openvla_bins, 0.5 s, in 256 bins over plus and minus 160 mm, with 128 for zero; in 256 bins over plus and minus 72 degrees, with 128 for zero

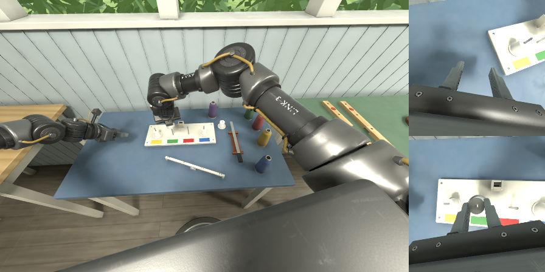R -181 -77 704, -15 16 98, 95 -24 19, 28. L -430 -17 707, 30 2 95, 89 36 -29, 50. Base. Head -14 52. Camera 639, 0 -62 -79

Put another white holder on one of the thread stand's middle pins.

128 151 157 128 128 128 37 128 128 128 128 128 128 117 128 128 128 128 128
